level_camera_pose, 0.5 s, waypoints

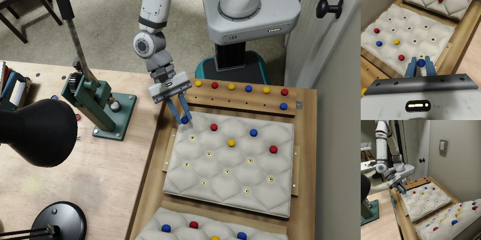R -102 668 331, 30 67 -68, -92 1 -40, 20. Camera 738, -15 89 43, 99 16 0
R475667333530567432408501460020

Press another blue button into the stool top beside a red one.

R477668328530567432408500460000
